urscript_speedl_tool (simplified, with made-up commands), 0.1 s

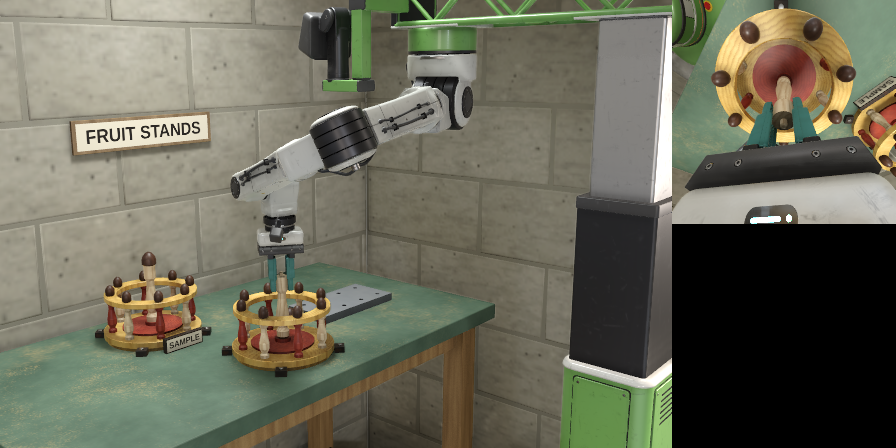R -125 470 1565, 0 100 1, -98 0 -18, 26. Base. Camera 625, 0 21 98, 100 1 0

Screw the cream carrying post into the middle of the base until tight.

speedl(in_tool([0.000, 0.000, 0.000, -0.04, -0.01, 2.00]), a=5)
rq_move(255)
set_base([0.000, 0.000, 0.00])
